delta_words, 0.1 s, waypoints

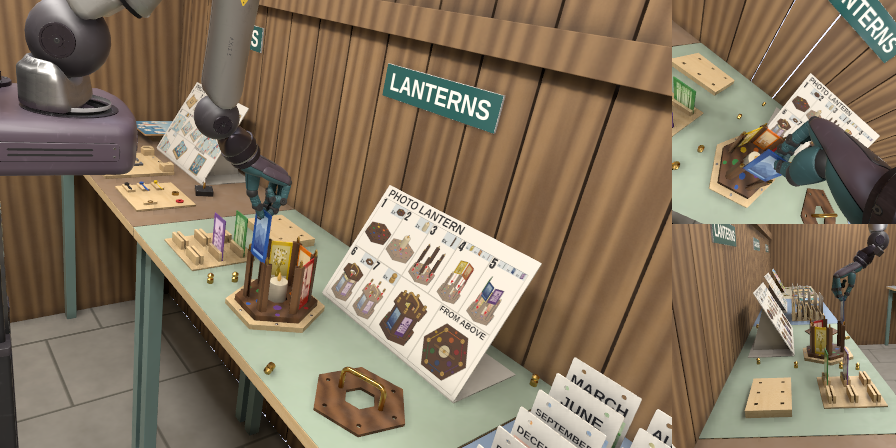R -79 413 1038, 6 100 6, 79 -8 61, 0, tips 16 40 124, 23 52 126, 8 52 125, -10 40 61, -19 36 58. Base. Camera 646, 6 37 93, 99 -16 0

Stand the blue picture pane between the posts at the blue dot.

R down 10 cw 1t503527487i497487495m497488494r500500500l501500500 B500501500
